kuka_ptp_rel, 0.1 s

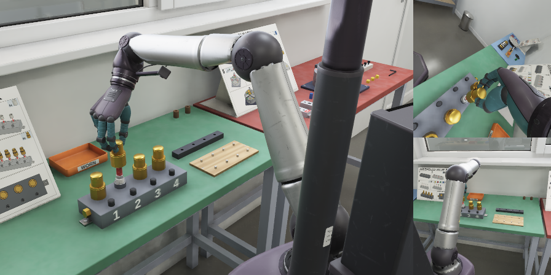R joints -9 34 13 64 29 92 -104, 507 243 161, 0 0 -100, -55 84 0, 21, tips 15 28 124, 24 64 125, 5 64 126, -10 42 56, -22 42 51. Torso joints 469. Base. Camera -397 541 644, 77 -47 -44, -51 -86 2

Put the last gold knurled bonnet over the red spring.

PTP_REL {A1 0.27, A2 0.33, A3 0.14, A4 1.09, A5 0.16, A6 -1.09, A7 -0.88}
GRIP(5.9)
